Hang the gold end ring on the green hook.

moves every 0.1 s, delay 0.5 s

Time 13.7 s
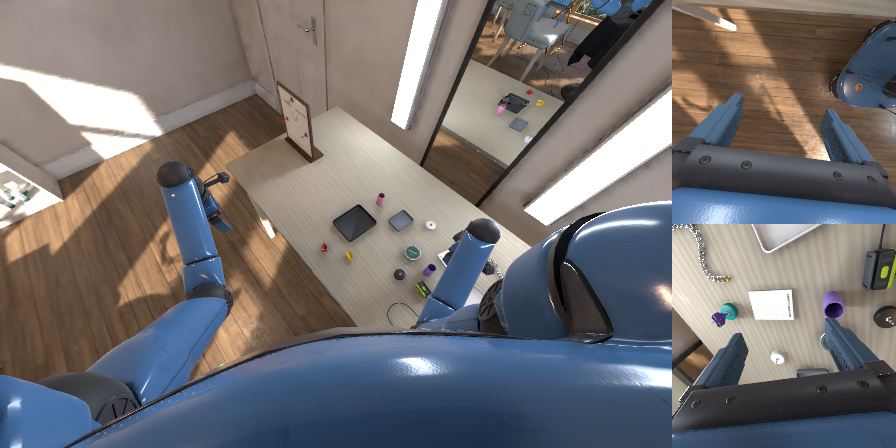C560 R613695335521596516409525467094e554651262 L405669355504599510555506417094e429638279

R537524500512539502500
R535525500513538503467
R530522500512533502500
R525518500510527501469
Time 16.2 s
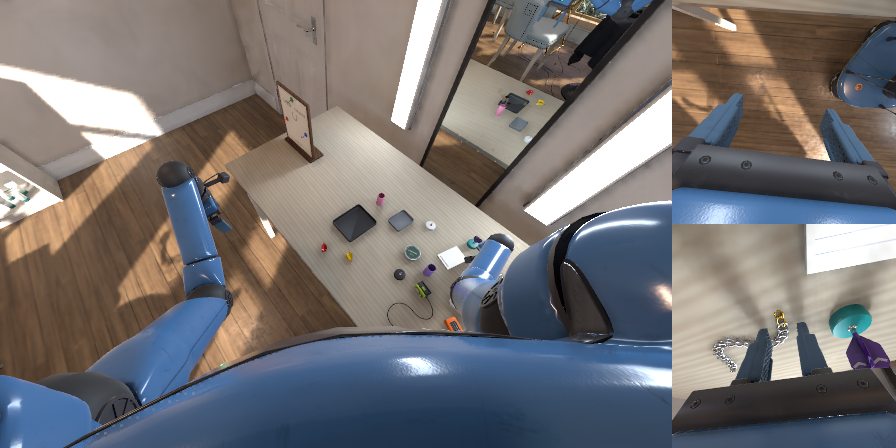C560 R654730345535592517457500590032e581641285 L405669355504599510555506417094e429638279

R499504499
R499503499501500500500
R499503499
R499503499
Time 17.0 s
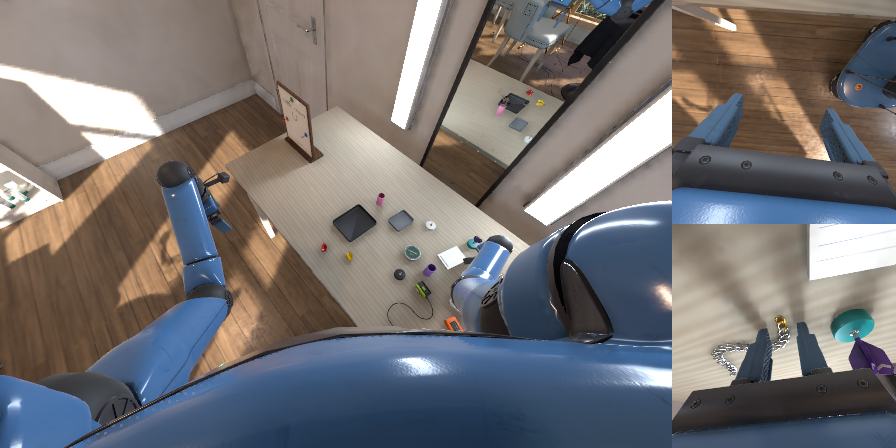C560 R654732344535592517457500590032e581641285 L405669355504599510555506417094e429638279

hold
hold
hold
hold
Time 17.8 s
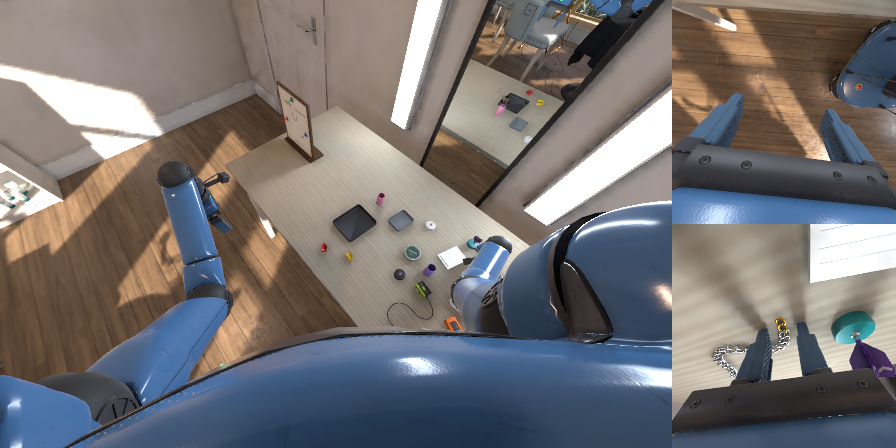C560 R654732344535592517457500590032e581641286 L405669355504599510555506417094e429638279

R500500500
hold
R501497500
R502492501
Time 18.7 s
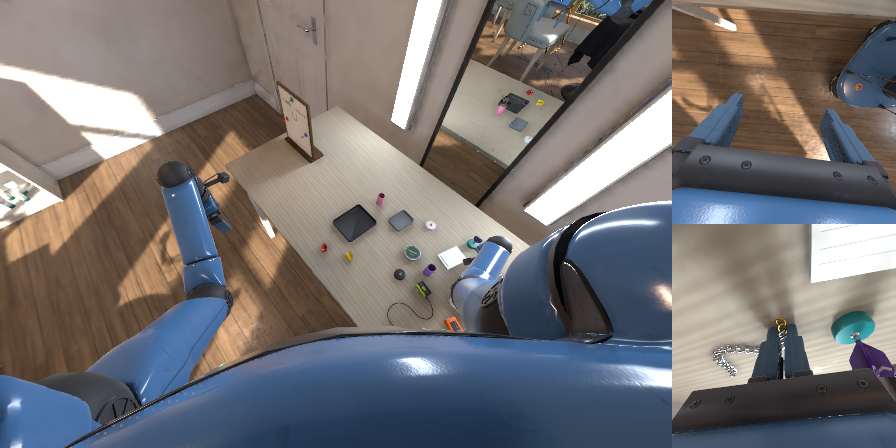C560 R654731344535592517456500590009e581641285 L405669355504599510555506417094e429638279

R502494501
hold
hold
R500497500
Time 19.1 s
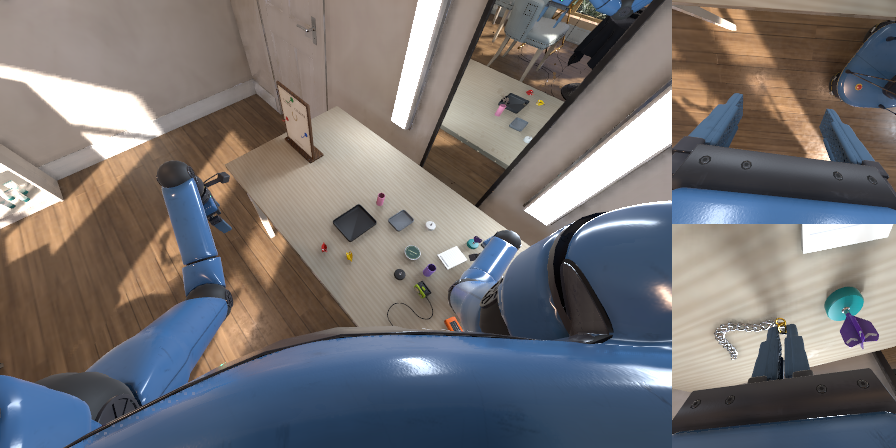C560 R656722345535592517456500590009e579642283 L405669355504599510555506417094e429638279

R500493500500499500500
R500487500500497500500
R500481500499496499500
R500474500499494499500
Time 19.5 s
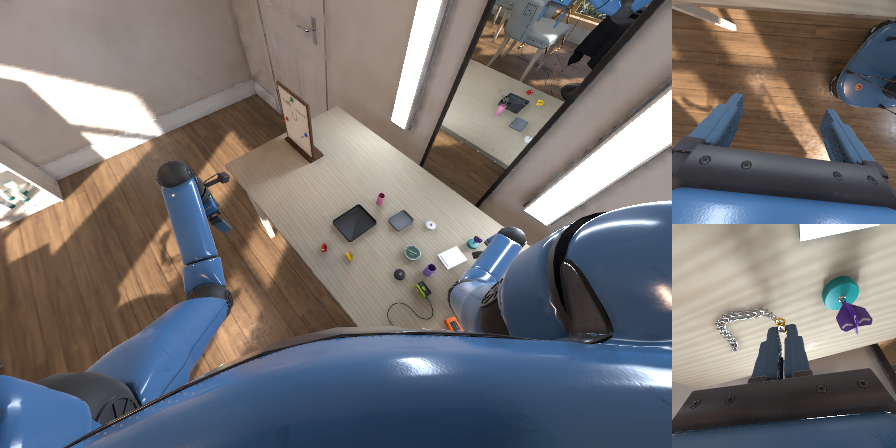C560 R656719345535592517456500590009e579642283 L405669355504599510555506417094e429638279

R499467500499493499500
R500460500498492499500
R500455500498491499500
R500451500498490499500
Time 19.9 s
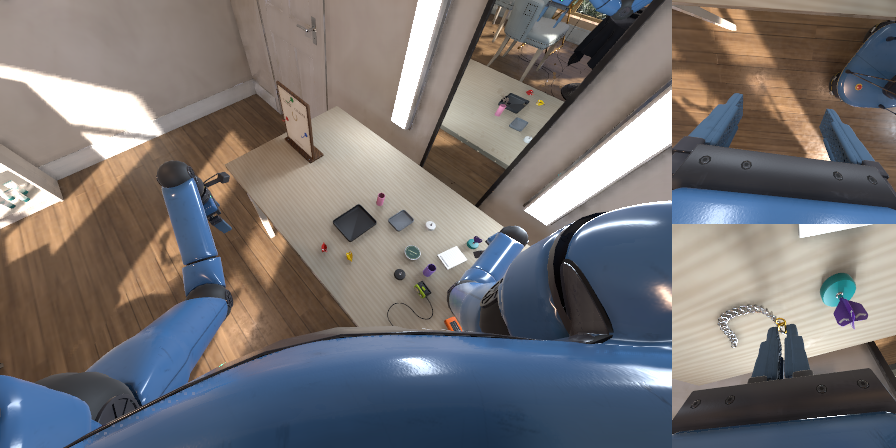C560 R656715345535592518454500589009e578643282 L405669355504599510555506417094e429638279

R500448501498489499500
R500447501498488499500
R499448501498488499500
R497450502498489499500
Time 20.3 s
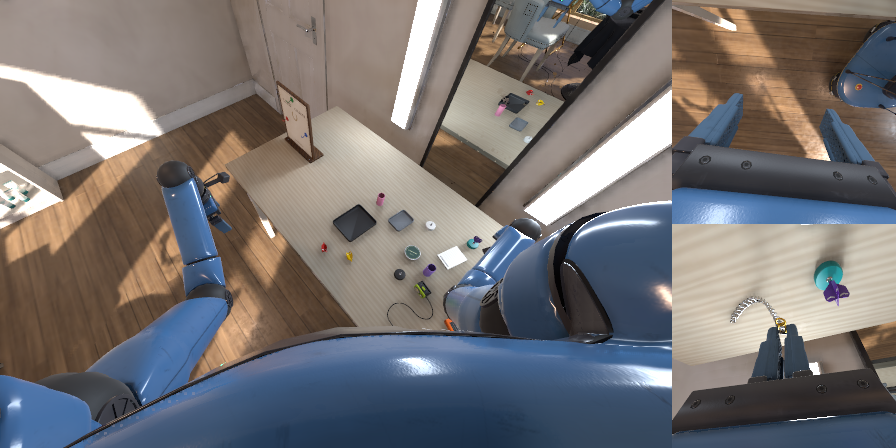C560 R656699346534592520444503583009e576644280 L405669355504599510555506417094e429638279

R494454505498489499500
R491458508498489498500
R486463510498489498500
R479472514499489498500
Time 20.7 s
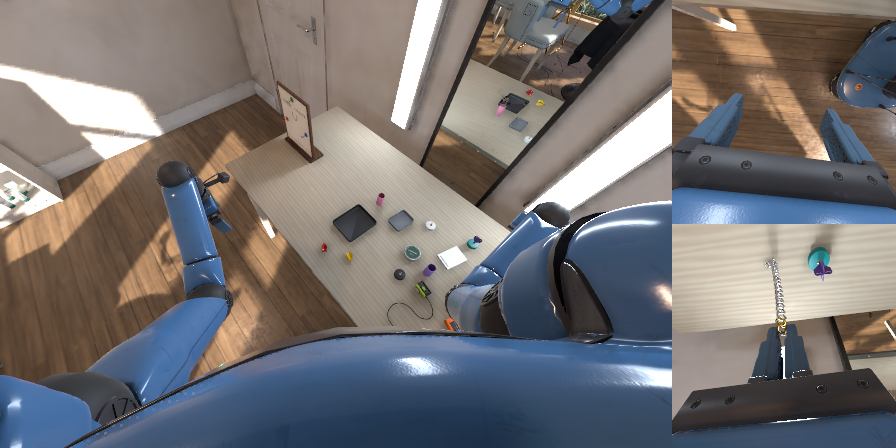C560 R656676346533592524431506572009e579643282 L405669355504599510555506417094e429638279

R473479518499488498500
R468485522499488498500
R464490525499489498500
R460496527499489498500
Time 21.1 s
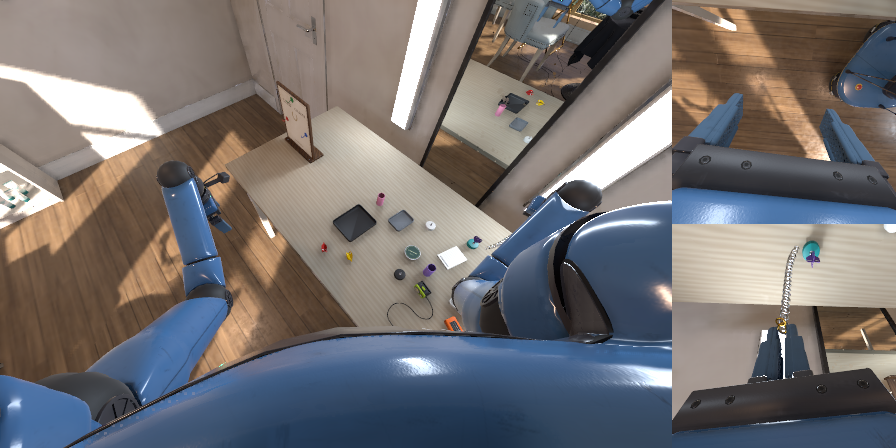C560 R652657348531591526420510559009e582641286 L405669355504599510555506417094e429638279

R457500528499488498500
R455501529499488498500
R455501529499489498500
R455501530499489497500
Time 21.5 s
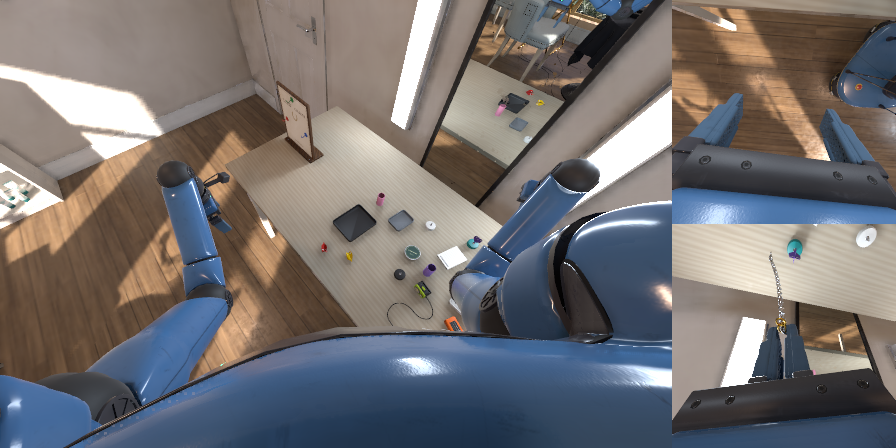C560 R639648357529591530411514543009e578640290 L405669355504599510555506417094e429638279

R455502530499489497500
R455502530499488498500
R455501529499488498500
R455501529500489497500
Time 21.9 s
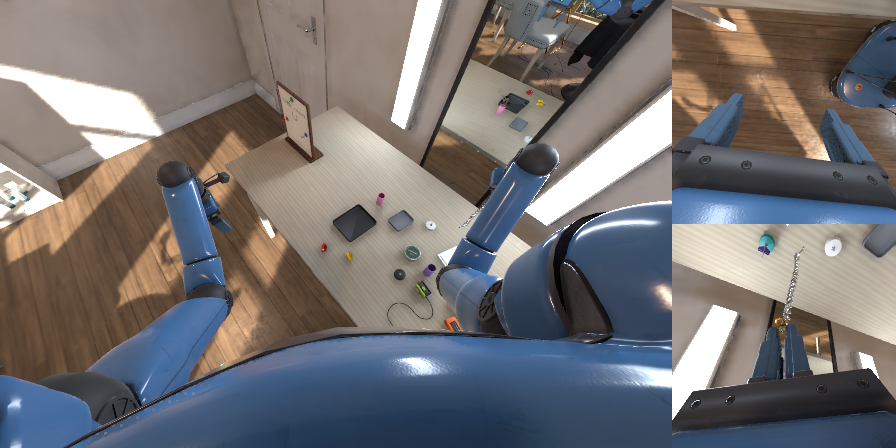C560 R620648369527590533405518527009e571641294 L405669355504599510555506417094e429638279

R455501530500489497500
R455501530500489497500
R455501529500489497500
R455501529500488496500
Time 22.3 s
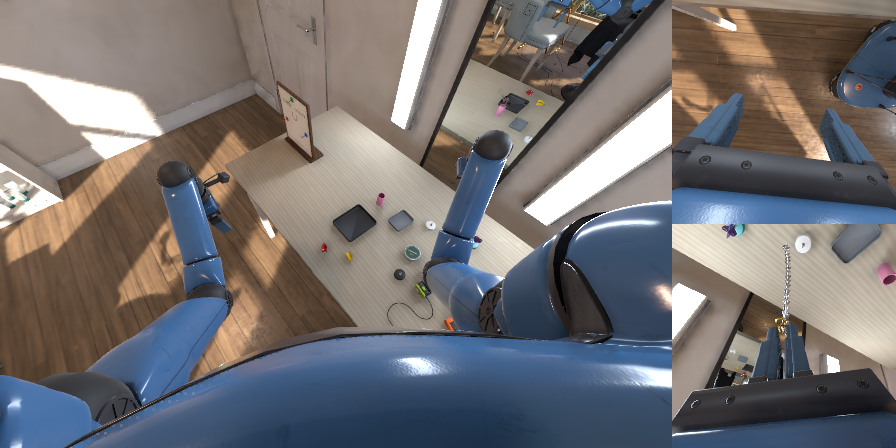C560 R600649383524590536403523509009e564640299 L405669355504599510555506417094e429638279

R455501530500488496500
R455501529500489497500
R455501529500489497500
R457501528500490497500
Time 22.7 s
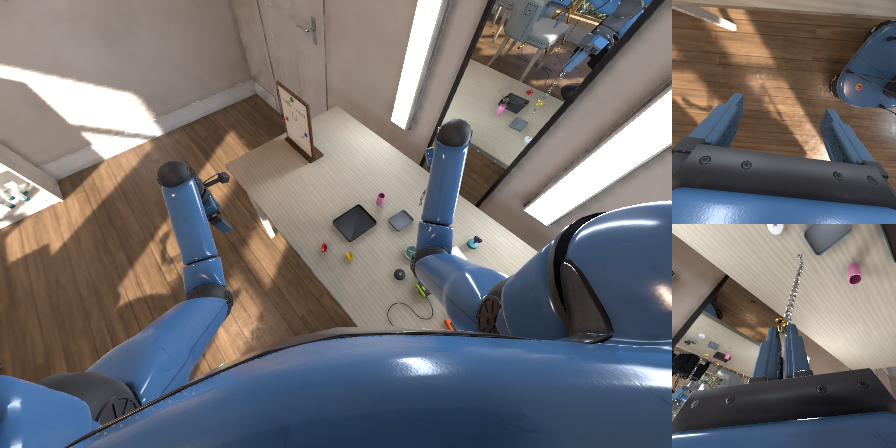C560 R580650396523589539404528493009e556637305 L405669355504599510555506417094e429638279

R460500526500490497500
R466500523500491497500
R471500519500492497500
R477500515500494498500
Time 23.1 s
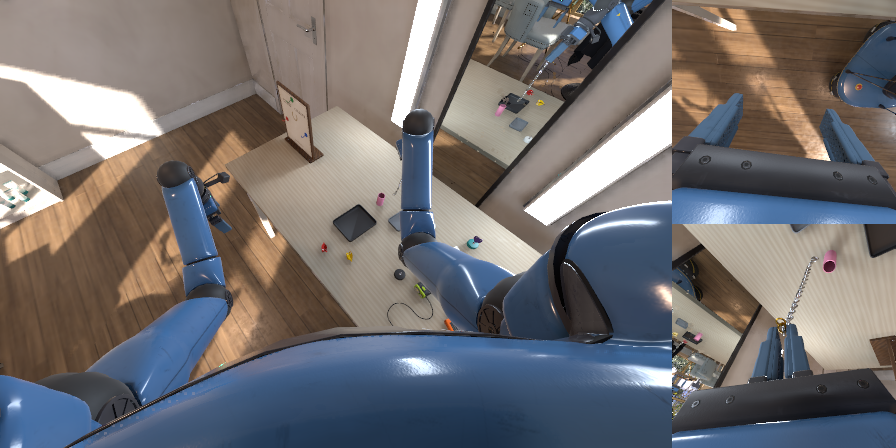C560 R560651409521588542409533477009e548632313 L405669355504599510555506417094e429638279

R482500511500496499500
R488500507500497500500
R493500504500498500500
R497499502
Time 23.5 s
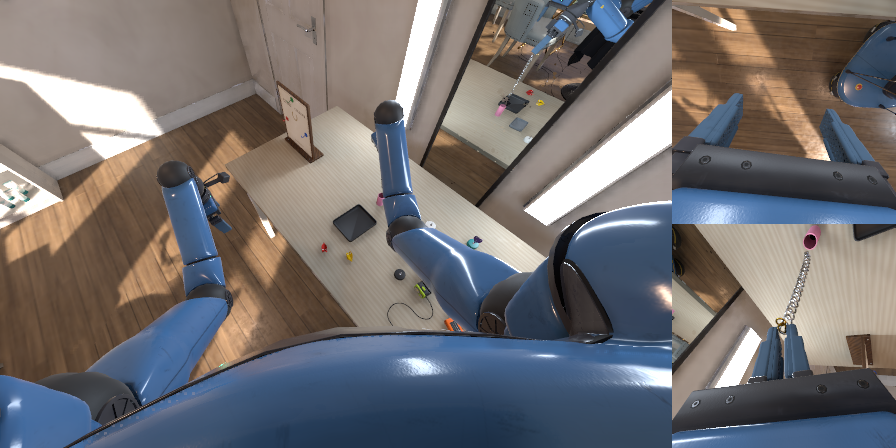C560 R543651420519587544415537463009e542625320 L405669355504599510555506417094e429638279

hold
hold
hold
hold
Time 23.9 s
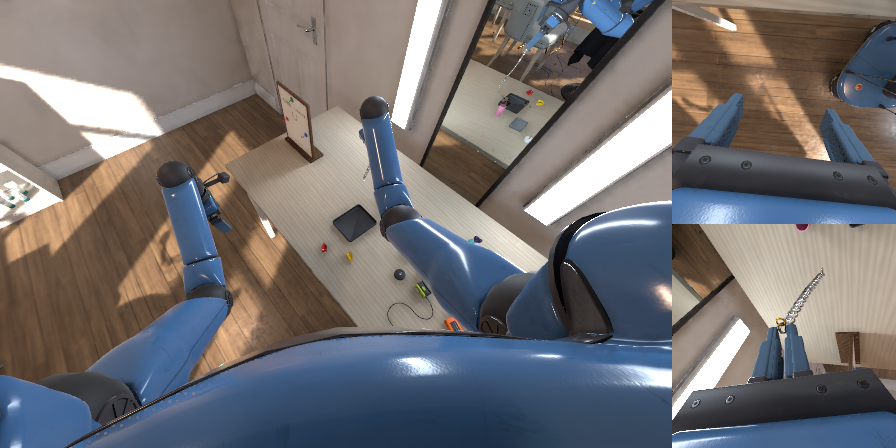C560 R536652425518587545418539458009e539622323 L405669355504599510555506417094e429638279

hold
hold
hold
hold
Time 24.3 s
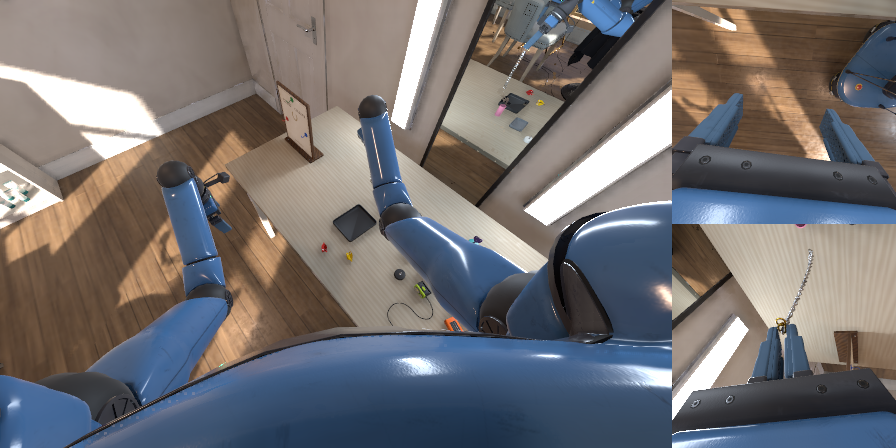C560 R535651425518587546418539458009e539622323 L405669355504599510555506417094e429638279

hold
hold
hold
hold
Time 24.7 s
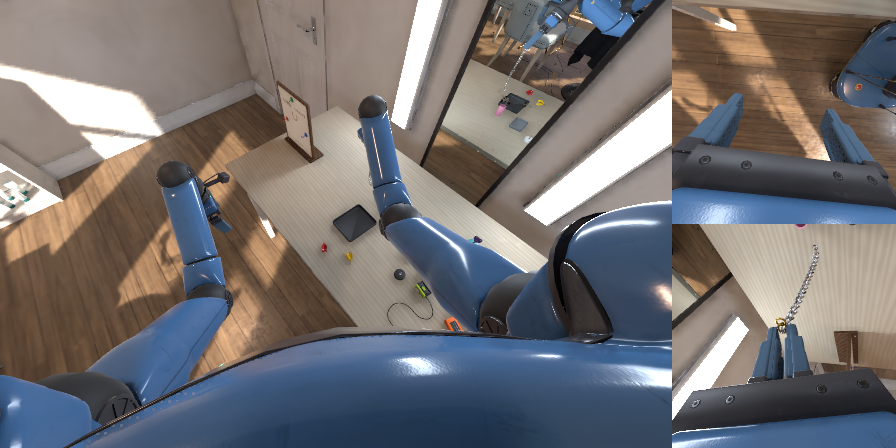C560 R535651425518587545418539458009e539622323 L405669355504599510555506417094e429638279

hold
B501501501
B504502503
B509505507
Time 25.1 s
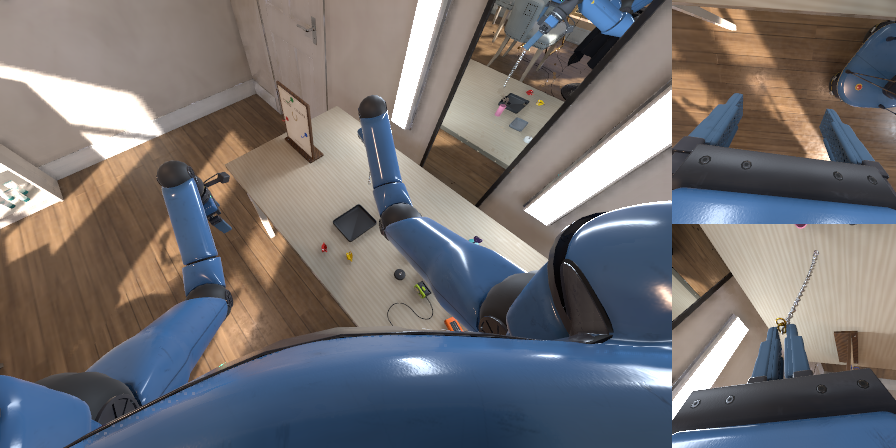C560 R535651425518587545418539458009e539622323 L405669355504599510555506417094e429638279

B514507511
B518510513
B522512516
B525514519
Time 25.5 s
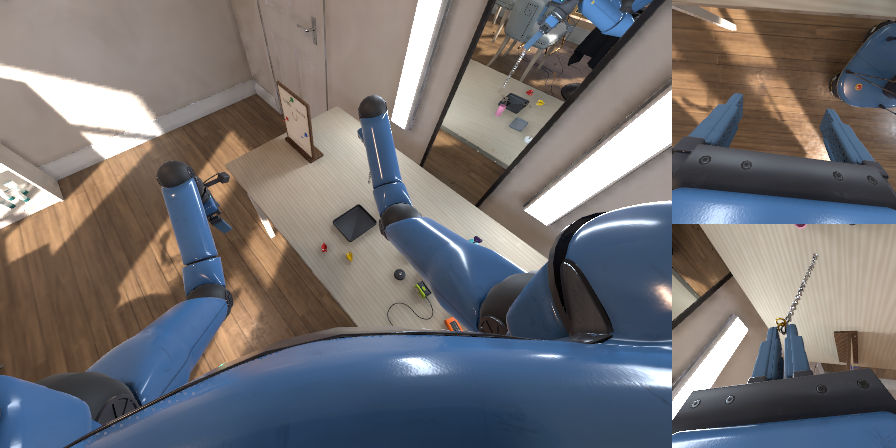C560 R535651425518587546418539458009e538622323 L405669355504599510555506417094e429638279

B527514521
B528515521
B529516522
B528516522
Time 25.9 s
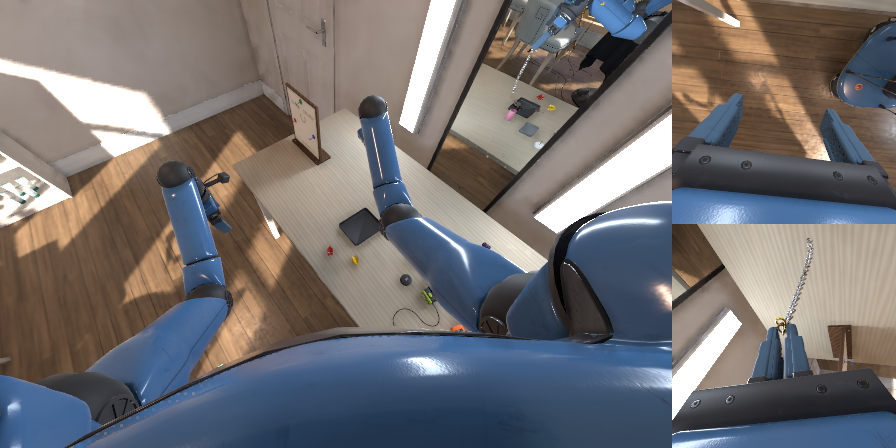C560 R535651425518587546418538458009e536622325 L405668355504599510555506417094e427638280

B528515522
B527515521
B524514519
B521512516
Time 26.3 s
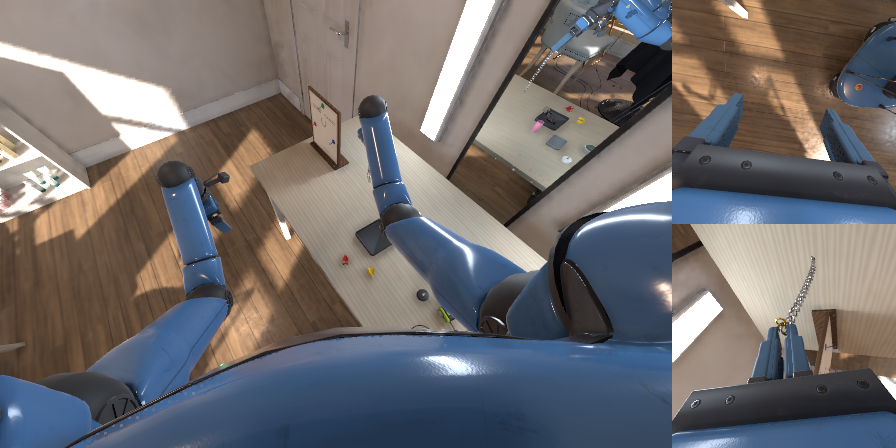C560 R535651425518587545418539458009e537622324 L405669355504599510555506417094e427638279

B518509513
B514507510
B509505507
hold
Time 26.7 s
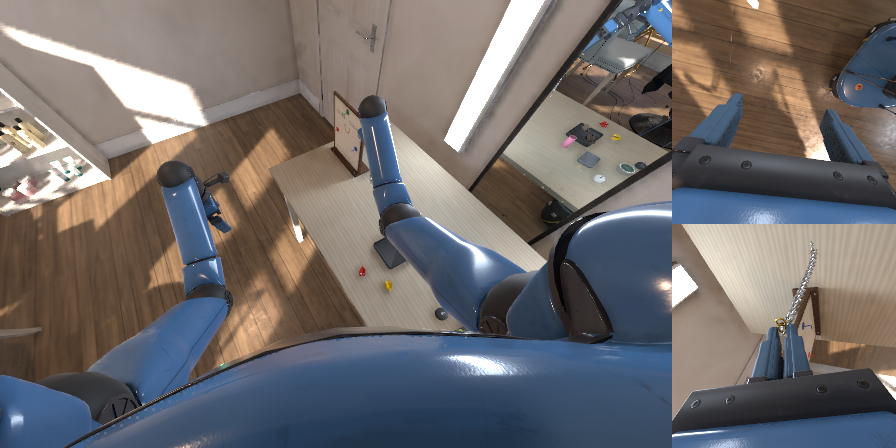C560 R535652425518587545418539458009e539622322 L406669355504599510555506417094e430638278

B502500501
B505501501
B509502501
B513503501
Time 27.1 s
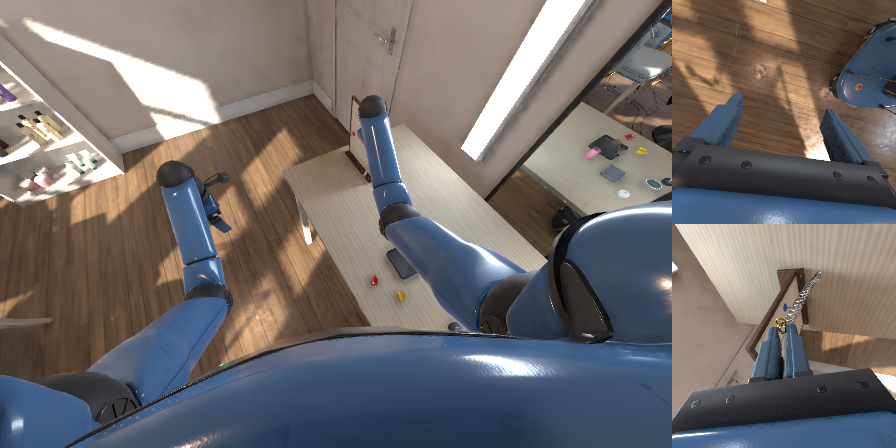C560 R535652425518587545418539458009e539622323 L406669355504599510555506417094e429638278

B518503501
B522504501
B524505502
B526505502
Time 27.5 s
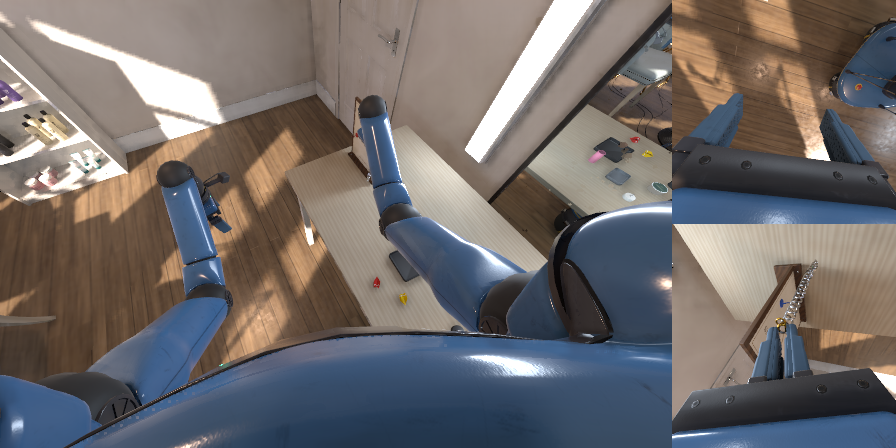C559 R535651426518587546418539458009e538622324 L405668355504599510555506417094e428638280

B528505502
B529505502
B529506502
B530506502
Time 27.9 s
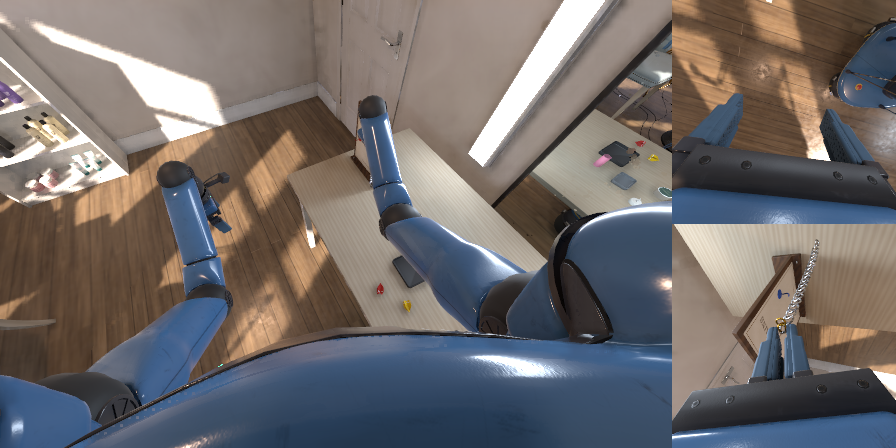C560 R535652425518587545418539458009e538622324 L406669355504599510555506417094e429638280

B529506502
B527505502
B525505502
B523504502
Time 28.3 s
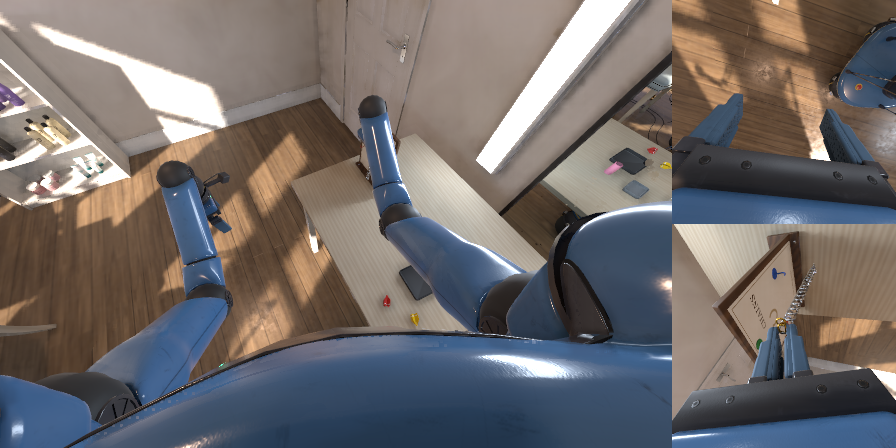C560 R535651425518587546418539458009e539622323 L405669355504599510555506417094e429638279

B519503501
B515503501
B511502501
B507501501
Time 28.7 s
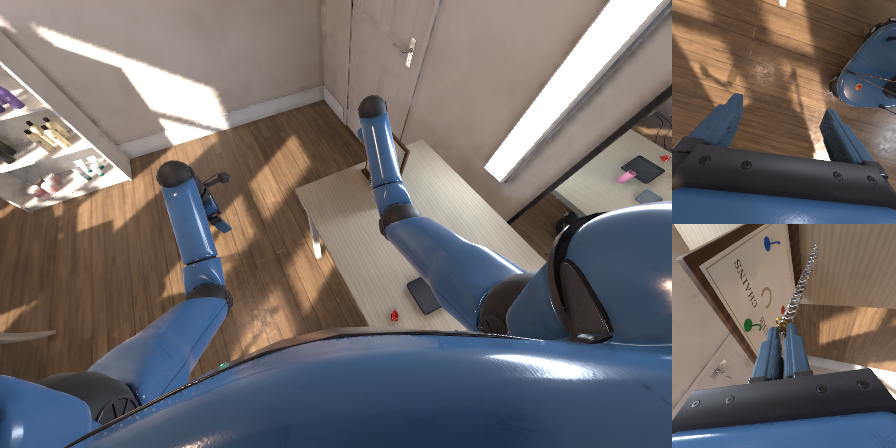C560 R535652425518587545418539458009e539622323 L406669355504599510555506417094e429638279

hold
hold
hold
hold
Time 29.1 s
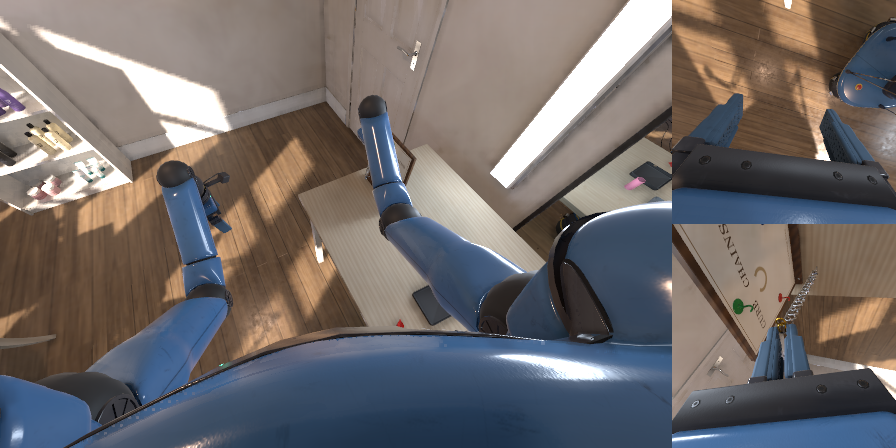C560 R535652425518587545418538458009e539622323 L405669355504599510555506417094e429638279

hold
hold
hold
hold
